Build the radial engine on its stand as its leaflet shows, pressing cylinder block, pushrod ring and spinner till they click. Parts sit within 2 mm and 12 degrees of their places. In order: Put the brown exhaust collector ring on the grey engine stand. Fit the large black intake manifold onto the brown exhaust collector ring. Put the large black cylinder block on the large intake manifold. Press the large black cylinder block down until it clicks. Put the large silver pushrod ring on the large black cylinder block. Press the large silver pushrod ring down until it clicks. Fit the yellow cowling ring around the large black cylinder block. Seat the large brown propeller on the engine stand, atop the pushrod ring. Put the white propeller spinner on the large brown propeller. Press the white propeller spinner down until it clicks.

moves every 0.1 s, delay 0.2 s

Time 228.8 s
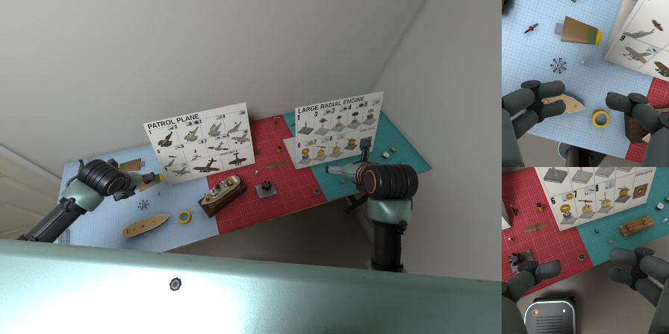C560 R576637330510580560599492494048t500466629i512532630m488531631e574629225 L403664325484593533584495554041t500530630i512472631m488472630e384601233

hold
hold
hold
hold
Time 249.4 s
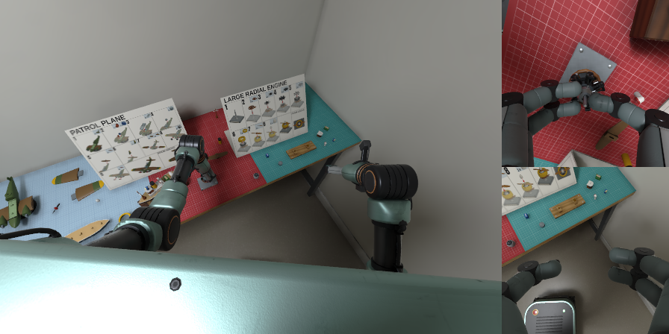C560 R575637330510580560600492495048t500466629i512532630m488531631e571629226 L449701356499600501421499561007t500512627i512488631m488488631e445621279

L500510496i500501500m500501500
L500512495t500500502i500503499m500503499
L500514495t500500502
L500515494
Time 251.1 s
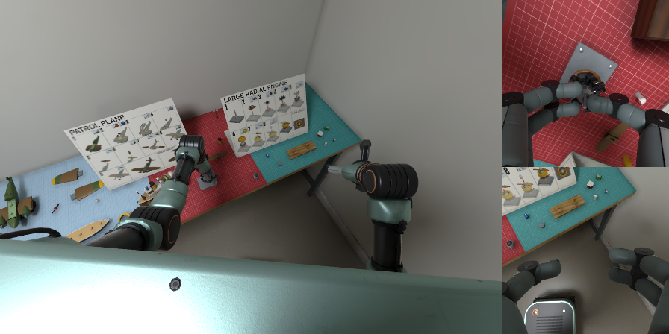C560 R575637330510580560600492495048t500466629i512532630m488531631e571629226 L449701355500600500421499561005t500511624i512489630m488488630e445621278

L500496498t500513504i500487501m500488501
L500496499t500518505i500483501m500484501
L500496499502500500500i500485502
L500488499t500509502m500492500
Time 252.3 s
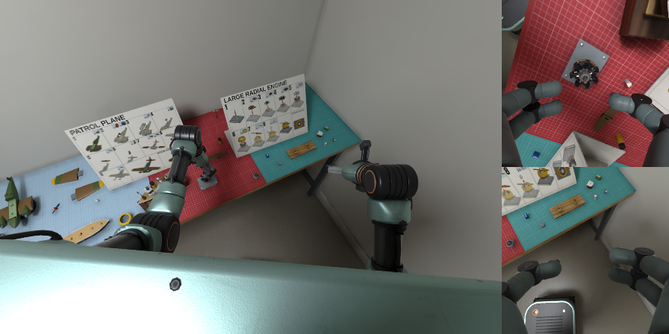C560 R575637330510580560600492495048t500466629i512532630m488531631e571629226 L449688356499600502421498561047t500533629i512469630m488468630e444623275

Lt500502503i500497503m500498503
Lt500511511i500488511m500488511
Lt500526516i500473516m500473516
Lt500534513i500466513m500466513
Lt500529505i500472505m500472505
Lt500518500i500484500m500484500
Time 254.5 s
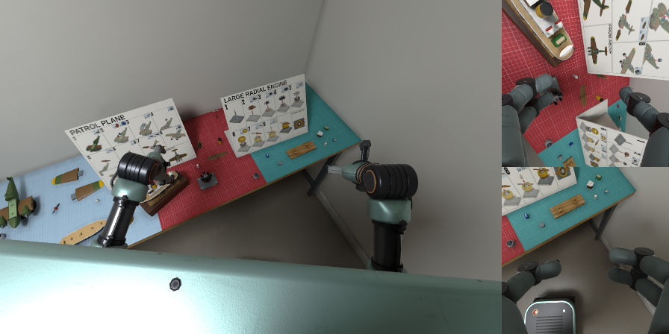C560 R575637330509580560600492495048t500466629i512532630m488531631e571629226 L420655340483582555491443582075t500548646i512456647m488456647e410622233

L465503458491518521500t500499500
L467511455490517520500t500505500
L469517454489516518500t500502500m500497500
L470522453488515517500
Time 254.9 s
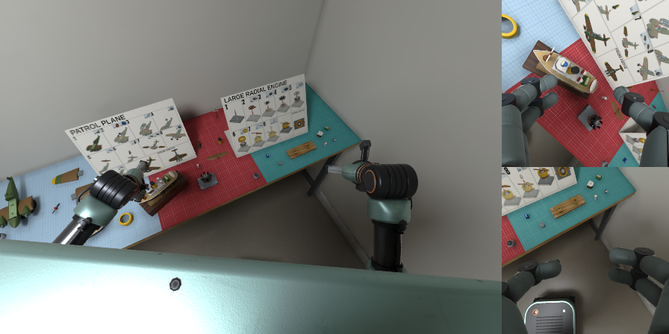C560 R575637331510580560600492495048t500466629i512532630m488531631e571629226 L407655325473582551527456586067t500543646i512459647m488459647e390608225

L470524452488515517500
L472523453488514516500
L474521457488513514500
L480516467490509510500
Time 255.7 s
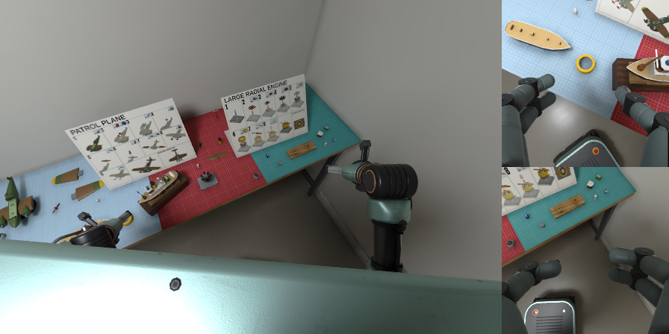C560 R575637331510580560600492495048t500466629i512532630m488531631e571629226 L386672292457582539566499575069t500544646i512457647m488457647e372579217

hold
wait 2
L502499500
hold
hold
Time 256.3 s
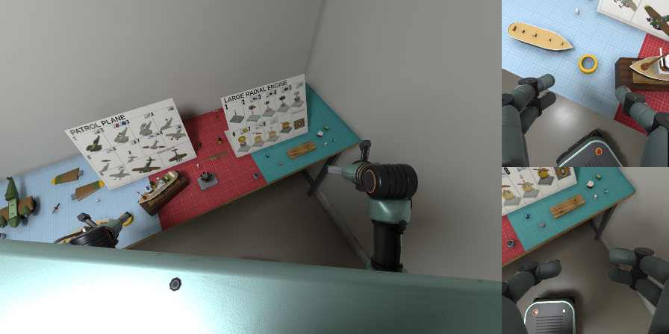C560 R575637331510580560600492495048t500466629i512532630m488531631e571629226 L386672292457582538566500575069t500544646i512457647m488457647e372579217

hold
L499502502501496497500
L496505504502491493500
L492510508502484488500
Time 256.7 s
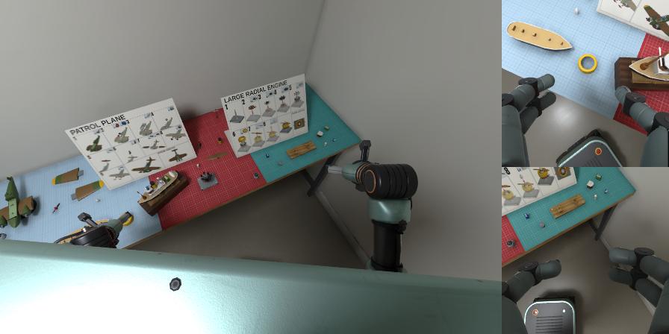C560 R575637331510580560600492495048t500466629i512532630m488531631e571629226 L386672292457582538566499575069t500544646i512457647m488457647e373579216

L489515510502478483500
L488517513503473481500
L487518514502471481500
L487519514501469481500
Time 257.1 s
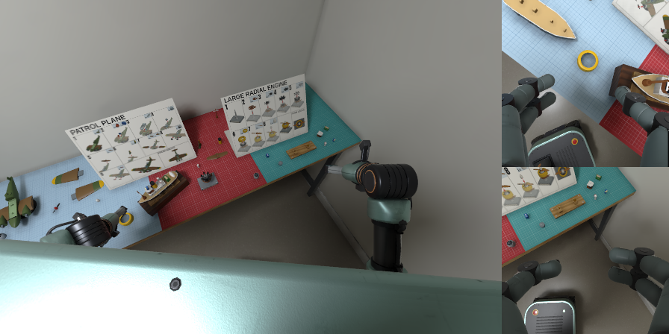C560 R575637331510580560600492495048t500466629i512532630m488531631e571629226 L382677296465588531543486589069t500544646i512457647m488457647e370578223

L487519514500469482500
L487519513499468484500
L486519513497468485500
L486519513496468486500
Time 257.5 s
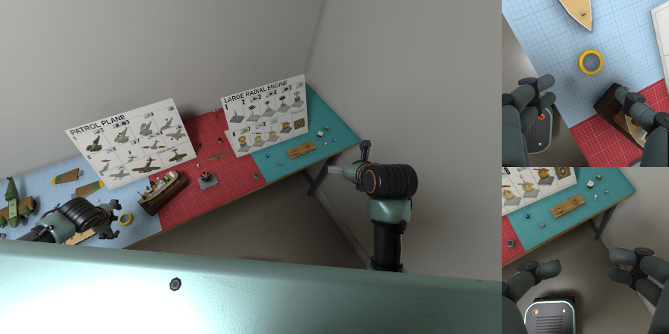C560 R575637331510580560600492495048t500466629i512532630m488531631e571629226 L377686302478596519494479598069t500544646i512457647m488457647e372584227

L487520514496467486500
L489521513495470489500
L491521510495476492500
L494522506496483494500
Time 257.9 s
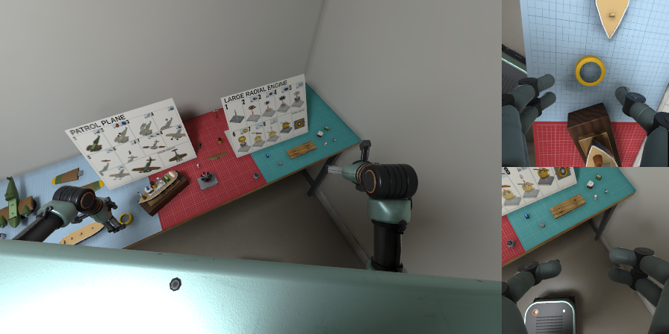C560 R575637330510580560600492495048t500466629i512532630m488531631e571629226 L371695307493600506446491584069t500544646i512457647m488457647e379597233

L497521502497490497500
L499516500
L500511499
hold
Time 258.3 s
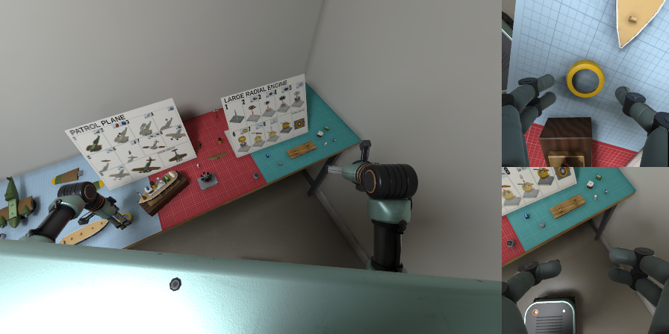C560 R575637330510580560600492495048t500466629i512532630m488531631e571629226 L369705310501600500428501570069t500544646i512457647m488457647e388609243

hold
hold
L501499499
L501500499
L500504499
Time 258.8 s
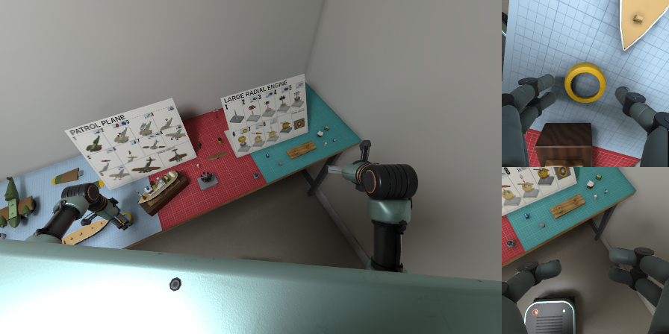C560 R575637330510580560600492495048t500466629i512532630m488531631e571629226 L368707310500600500429500570069t500544646i512457647m488457647e389610244

L500508499
L501509498
L501506498
L500502499
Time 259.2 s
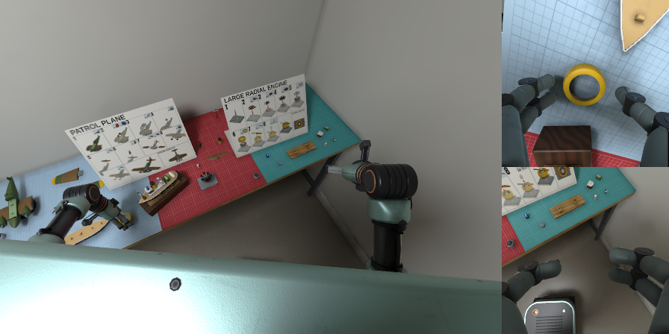C560 R575637330510580560600492495048t500466629i512532630m488531631e571629226 L368710310500600500429500570069t500544646i512457647m488457647e391611245

hold
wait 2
Lt500495500i500505500m500505500
hold
Lt500495500i500505500m500505500
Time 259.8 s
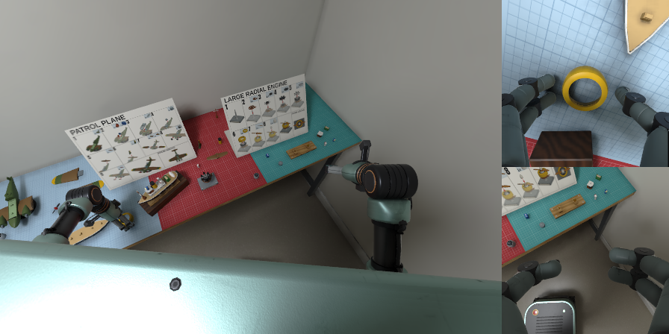C560 R575637330510580560600492495048t500466629i512532630m488531631e571629226 L368711310500600500429500570069t500544646i512457647m488457647e392612246

Lt500495500i500505500m500505500
Lt500495500i500505500m500505500
Lt500495500i500505500m500505500
Lt500495500i500505500m500505500
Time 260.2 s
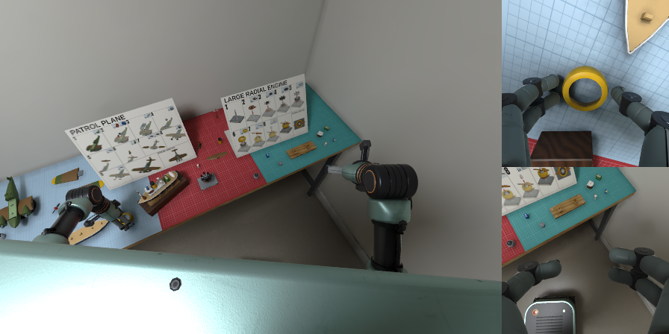C560 R575637330510580560600492495048t500466629i512532630m488531631e571629226 L368711310500600500429500570058t500538646i512463647m488463647e392612246

Lt500495500i500505500m500505500
Lt500499500i500501500m500505500
Lt500497499i500502499m500502499
Lt500492498i500505499m500505499
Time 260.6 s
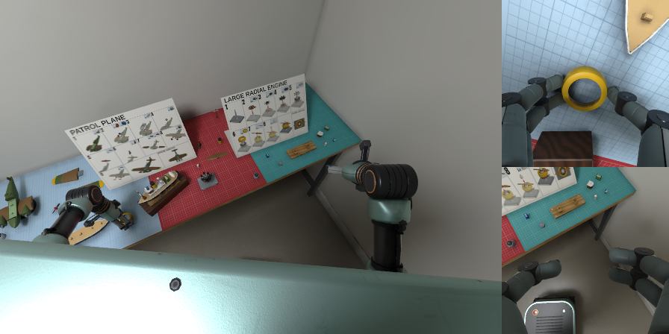C560 R575637330510580560600492495048t500466629i512532630m488531631e571629226 L368711310500600500429500570049t500534646i512467647m488468647e392612246

Lt500488497i500508498m500507498
Lt500488497i500509498m500508498
Lm500509498
Lt500489498
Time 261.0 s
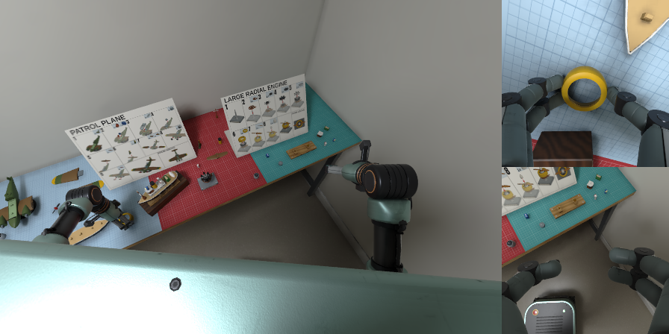C560 R575637330510580560600492495048t500466629i512532630m488531631e571629226 L368711310500600500429500570047t500532645i512468646m488469646e392612246

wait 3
L501497499
L501495499
L500493499
L500488499
L500484499
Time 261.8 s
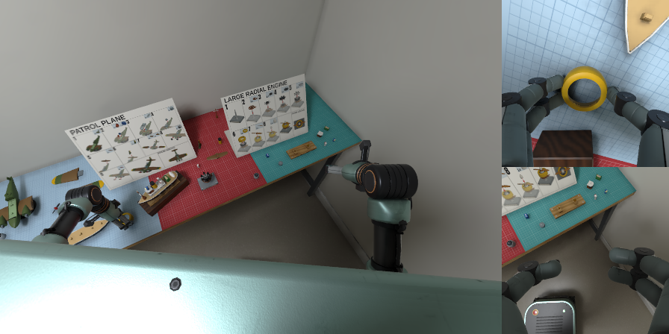C560 R575637330510580560600492495048t500466629i512532630m488531631e571629226 L368710310500600500429500570047t500532645i512468646m488469646e391611245

L502480498501498501500
L504478497502496501500
L507479494504491502500
L510481491506487502500
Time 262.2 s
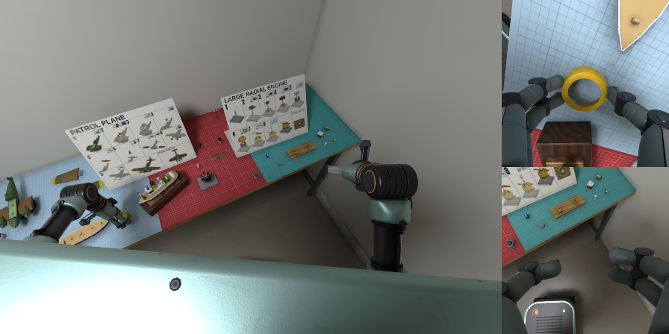C560 R575637330510580560600492495048t500466629i512532630m488531631e571629226 L368704310499600500428499569047t500532645i512468646m488469646e387608242

L514486488508482502500
L516490487511478502500
L518493486512475502500
L519493485512475501500
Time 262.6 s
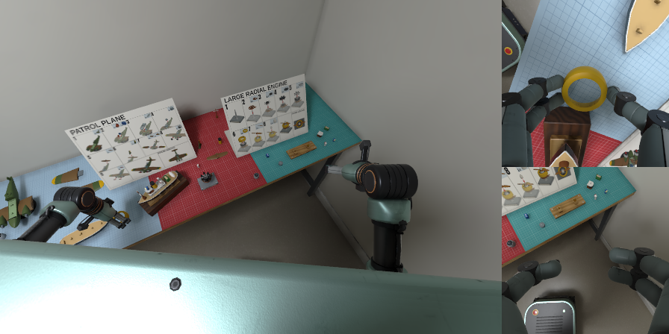C560 R575637330510580560600492495048t500466629i512532630m488531631e571629226 L373696306494599510414490551046t500532645i512468646m488469646e379597230

L519493485513475500500
L519493485514475499500
L518494486514475498500
L518494486515476497500
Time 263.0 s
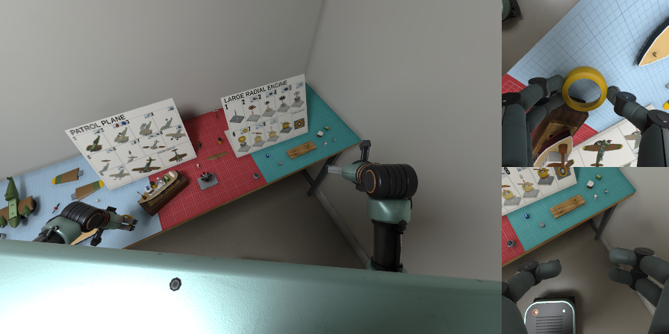C560 R575637331510580560600492495048t500466629i512532630m488531631e571629226 L380694301486596525403482514046t500532645i512468646m488469646e378591221

L518494486515476496500
L519493486516476495500
L519494487516477494500
L518495489515478493500
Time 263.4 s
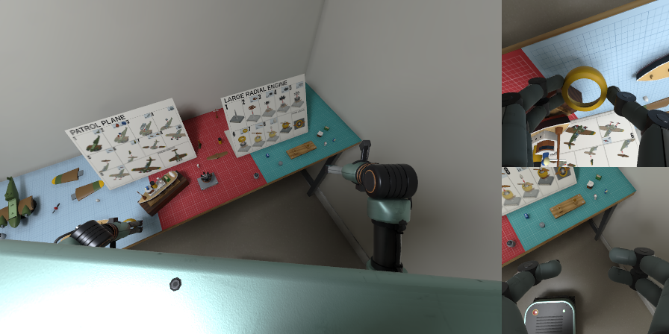C560 R575637331510580560600492495048t500466629i512532630m488531631e571629226 L387692296480591537403486481046t500532645i512468646m488469646e380591214

L518496493514478491500
L519497497512478488500
L519497503510479486500
L519498508509479484500
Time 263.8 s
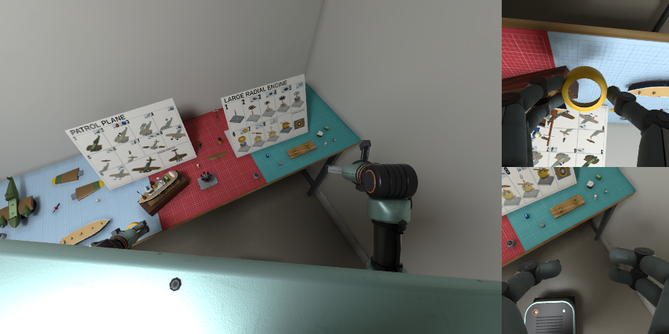C560 R575637331510580560600492495048t500466629i512532630m488531631e571629227 L395690292475583550416507446046t500532645i512468646m488469646e391596201

L520499510508479483500
L520500510507479482500
L520500510507479482500
L520499510507480482500
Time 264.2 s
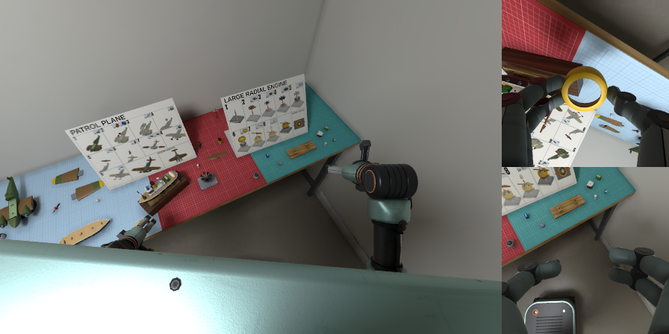C560 R575637331510580560600492495048t500466629i512532630m488531631e571629226 L404689296478582553442532425046t500532645i512468646m488469646e399601199

L520499510506480482500
L520499511505480482500
L520499513504480482500
L520499514503479482500
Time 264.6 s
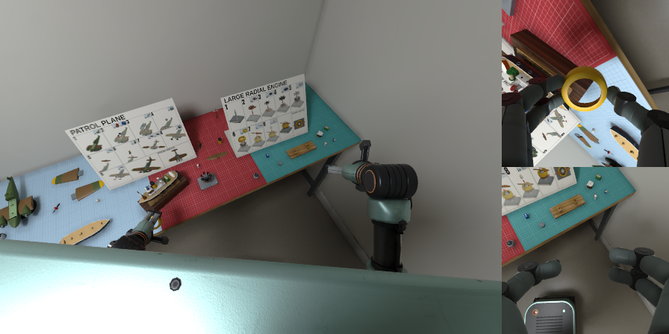C560 R575637331510580560600492495048t500466629i512532630m488531631e571629227 L412689300483582555478551417046t500532645i512468646m488469646e406607199

L519498517500480484500
L519497522498480485500
L518497526496481486500
L518497528494481487500
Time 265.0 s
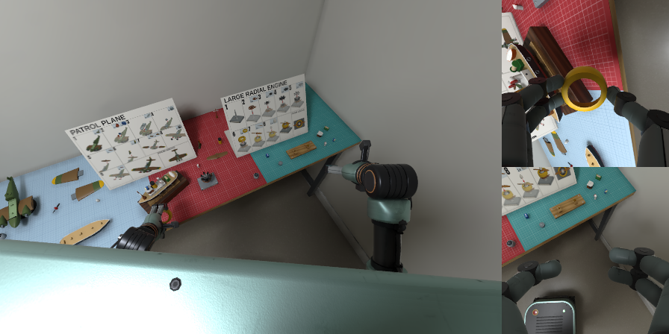C560 R575637331510580560600492495048t500466629i512532630m488531631e571629227 L419689306487584553512555417046t500532645i512468646m488469646e413612202

L518497530492480487500
L519497530492480488500
L519496530492480489500
L518496529492479490500
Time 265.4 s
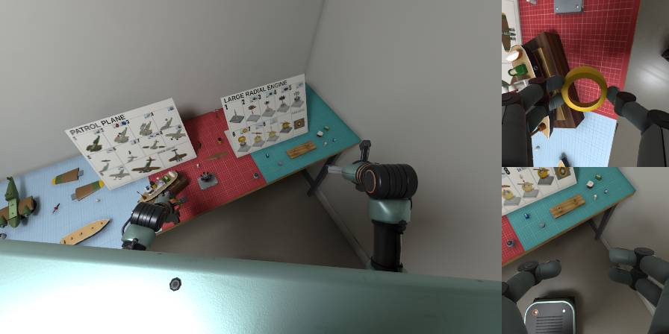C560 R575637331510580560600492495048t500466629i512532630m488531631e571629226 L427688318490590543546542422046t500532645i512468646m488469646e422623215

L518496529492479491500
L518497529492479492500
L518496529491478492500
L518496529491478493500
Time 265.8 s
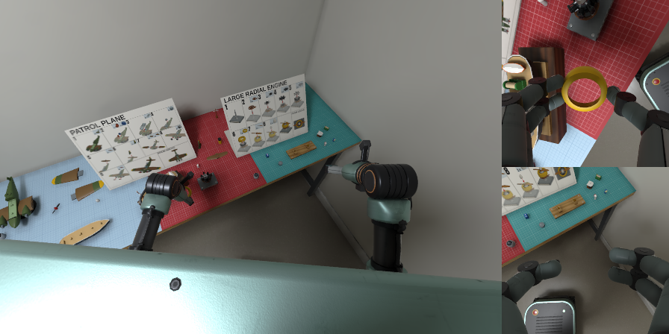C560 R575637330510580560600492495048t500466629i512532630m488531631e571629226 L435687331493595529574525437046t500532645i512468646m488469646e432629234

L518496529491478494500
L517497528491479495500
L516498526492480496500
L514501523493482497500
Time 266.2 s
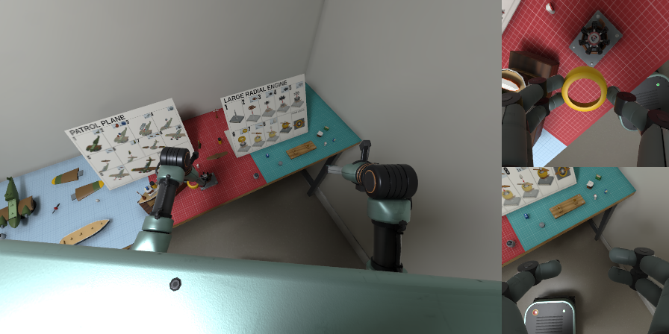C560 R575637330510580560600492495048t500466629i512532630m488531631e571629226 L443686343496599514592509462046t500532645i512468646m488469646e440629255

L511503518495486498500
L507505512496491499500
L504506505498495500500
L501504501500498500500
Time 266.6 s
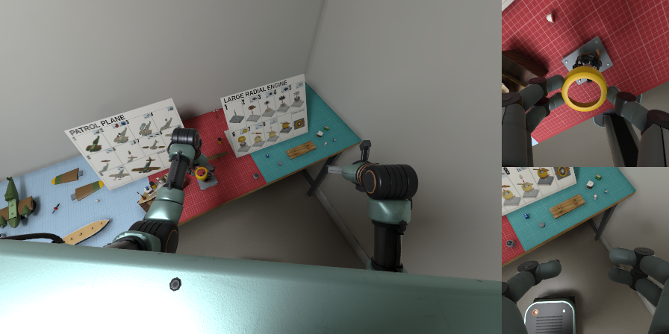C560 R575637330510580560600492495048t500466629i512532630m488531631e571629225 L449687353499600503599502487046t500532645i512468646m488469646e444624272

L500502499
hold
hold
hold
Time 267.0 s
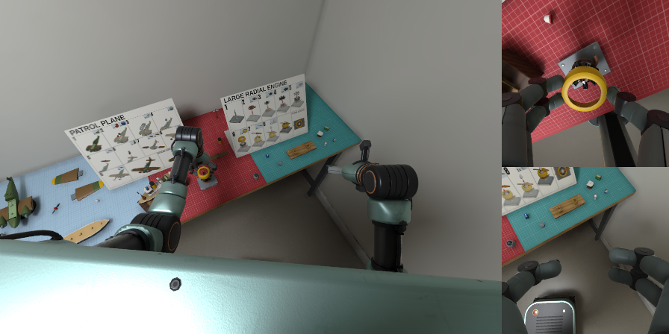C560 R575637330510580560600492495048t500466629i512532630m488531631e571629225 L450689355499600501600501492046t500532645i512468646m488469646e445623275

hold
hold
L499499499
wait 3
L499499499500499500500
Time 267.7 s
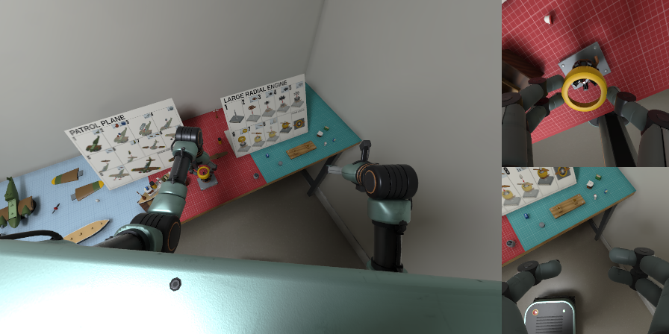C560 R575637330510580560600492495048t500466629i512532630m488531631e571629226 L450689355499600501600501491046t500532645i512468646m488469646e445623275

L499500501499498499500
L499502501499498499500
L500503501
L500504499
L500504499500500500500
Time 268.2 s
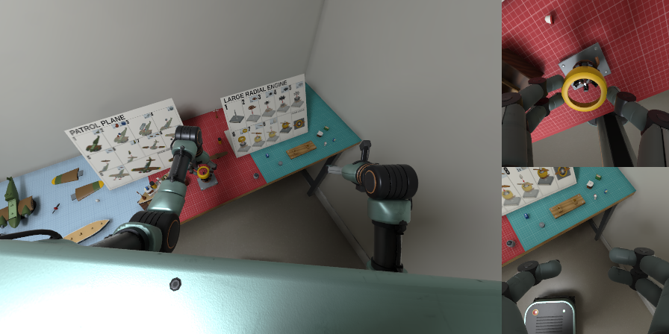C560 R575637330510580560600492495048t500466629i512532630m488531631e571629226 L450690356500600500600500494046t500532645i512468646m488469646e444622276

L500505498
L500505499
L500505499
L500505499
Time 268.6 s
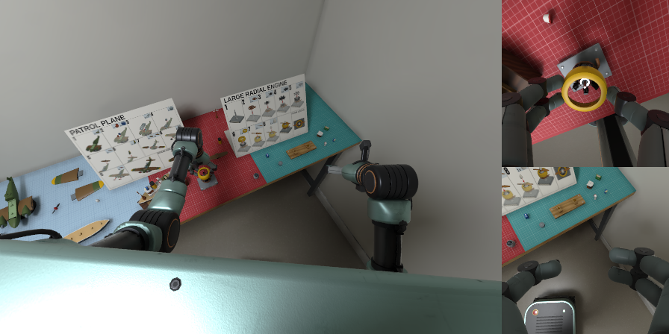C560 R575637330510580560600492495048t500466629i512532630m488531631e571629226 L450692356500600500600500494046t500532645i512468646m488469646e444622277

L500505499
L500504499
L500504499
L500504499
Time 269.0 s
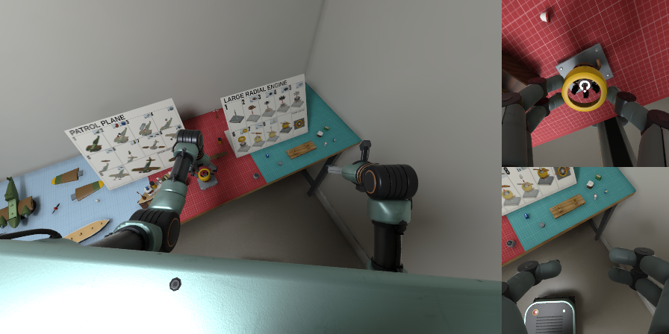C560 R575637330510580560600492495048t500466629i512532630m488531631e571629226 L450695355500600500600500494046t500532645i512468646m488469646e445622277

L500504499
L500505499
L500505499
L500505499
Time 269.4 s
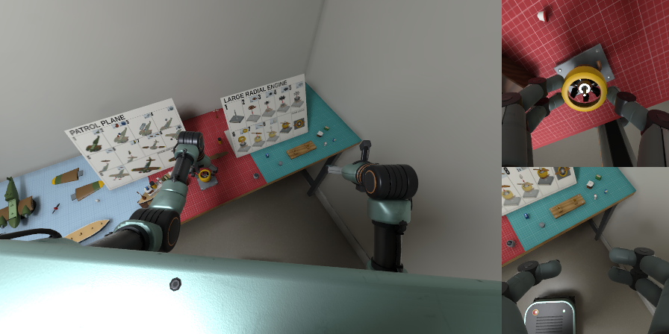C560 R575637330510580560600492495048t500466629i512532630m488531631e571629226 L450697355500600500600500494046t500532645i512468646m488469646e445622278

L499504499
L499503499
L500502499
L500502499
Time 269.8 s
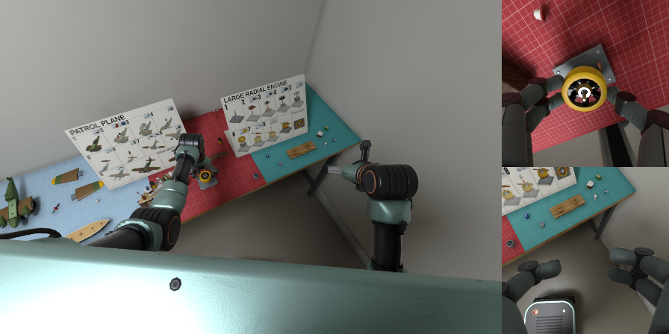C560 R575637330510580560600492495048t500466629i512532630m488531631e571629226 L450699355500600500600500494046t500532645i512468646m488469646e445621278

hold
L500501499
L500499499
hold
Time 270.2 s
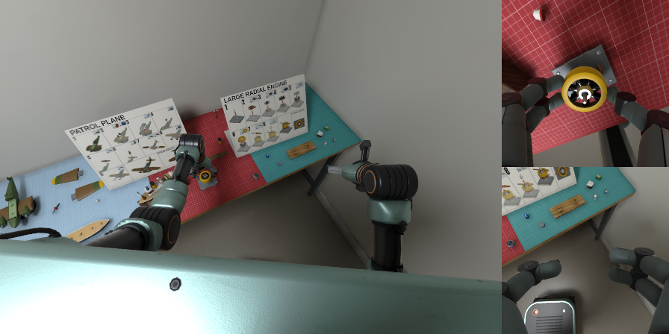C560 R575637330510580560600492495048t500466629i512532630m488531631e571629226 L450700356500600500600500494046t500532645i512468646m488469646e445621279

hold
hold
hold
hold
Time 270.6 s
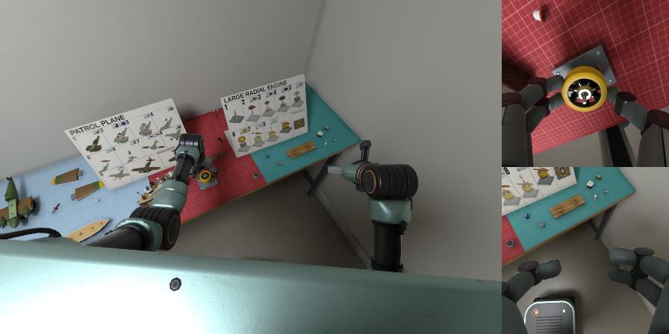C560 R575637330510580560600492495048t500466629i512532630m488531631e571629226 L450700356500600500600500494046t500532645i512468646m488469646e445621278

Lt500494499i500504500m500504500
Lt500499500i500501500m500501500
Lt500502500i500499500m500499500
Lt500503500i500497500m500497500
Lt500504500i500496500m500496500
Lt500508500i500492500m500492500
Lt500509500i500492500m500491500
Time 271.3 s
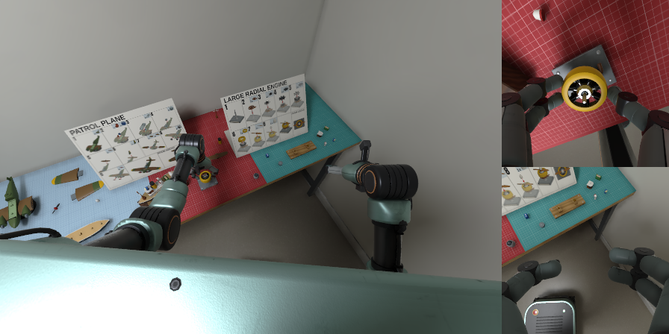C560 R575637330510580560600492495048t500466629i512532630m488531631e571629226 L450700356500600500600500494051t500535645i512466647m488466647e445621278

hold
Lt500503500
hold
Li500499500
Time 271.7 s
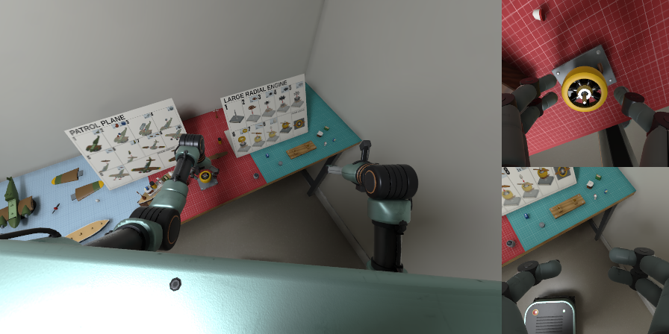C560 R575637330510580560600492495048t500466629i512532630m488531631e571629226 L450700356500600500600500494069t500544645i512458647m488458647e445621278

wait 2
L500496499
L500492499
L500486499
L500482499
L500480499
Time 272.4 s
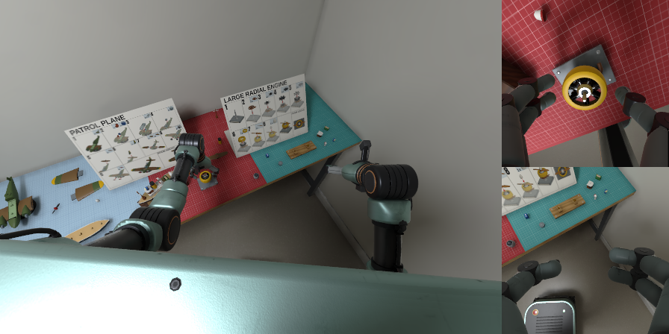C560 R575637330510580560600492495048t500466629i512532630m488531631e571629226 L450699356500600500600500494069t500544645i512457647m488457647e445622278

L500480499
L500483499
L499489499
L499494499
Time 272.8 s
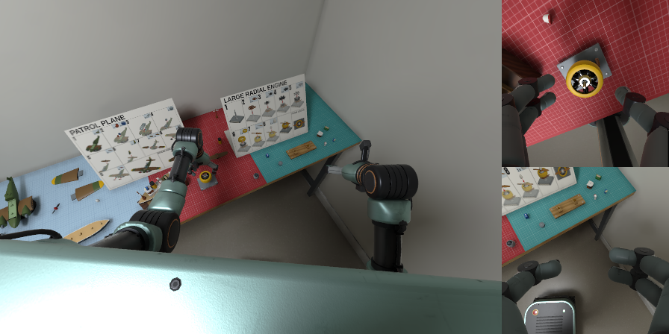C560 R575637330510580560600492495048t500466629i512532630m488531631e571629226 L450691356500600500600500494069t500544645i512457647m488457647e445622276

hold
hold
L500499499
Lt500505501i500495501m500495501
Lt500515503i500485502m500485502
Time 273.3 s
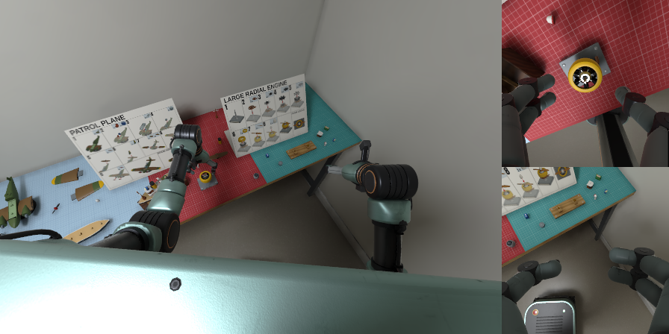C560 R575637330510580560600492495048t500466629i512532630m488531631e571629226 L449688356500600500600500494069t500544645i512457647m488457647e444622276

Lt500525501i500477501m500476501
Lt500522500i500476499m500476499
Lt500517498i500482498m500483498
hold
hold
